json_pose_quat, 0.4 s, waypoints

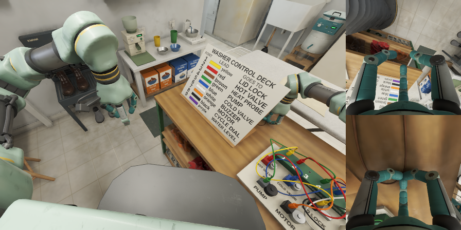R 592 -423 821, 0 0 -100, -14 -99 0, 0, tips 0 -10 134, 6 3 134, -6 4 134. L 371 200 1046, 0 0 -100, 0 100 0, 34, tips 0 25 147, 21 -12 146, -22 -12 146. Base. Camera 102 9 1406, 62 7 -78, 12 -99 0
{"right": {"position": [0.592, -0.423, 0.821], "rotation": [0.000, 0.998, -0.069, 0.001], "gripper": 0.000, "thumb": [0.000, -0.010, 0.134], "index": [0.006, 0.003, 0.134], "middle": [-0.006, 0.004, 0.134]}, "left": {"position": [0.371, 0.200, 1.046], "rotation": [0.000, 0.000, -1.000, 0.001], "gripper": 0.034, "thumb": [0.000, 0.025, 0.147], "index": [0.021, -0.012, 0.146], "middle": [-0.022, -0.012, 0.146]}, "base": [0.000, 0.000, 0.000]}

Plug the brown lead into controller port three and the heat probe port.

{"right": {"position": [0.554, -0.467, 0.822], "rotation": [0.001, 0.968, -0.252, 0.000], "thumb": [0.000, -0.003, 0.129], "index": [-0.003, -0.002, 0.128], "middle": [0.002, -0.001, 0.128]}, "left": {"position": [0.371, 0.199, 1.046], "index": [0.022, -0.012, 0.146], "middle": [-0.022, -0.013, 0.146]}}
